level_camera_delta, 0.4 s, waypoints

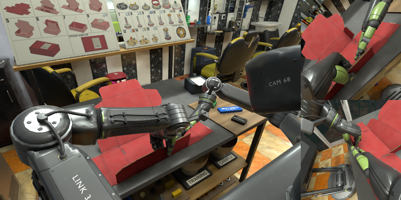R 185 446 490, 23 63 -74, -96 25 -8, 29, tips 56 104 74, 27 146 94, 4 150 106, -18 145 97, -40 124 84. L 47 470 462, 5 100 -8, 31 -9 -95, 0, tips 16 -35 124, 21 -48 125, 3 -45 124, -12 -47 121, -27 -49 109. Base. Camera 1366, -2 49 87, 100 3 0

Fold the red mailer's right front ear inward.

R498498534520491516501t500500500i503505490m500503496r500500500l500500500 L500504500500500500500t501472489i498516492m501505497l500500500 B500500500
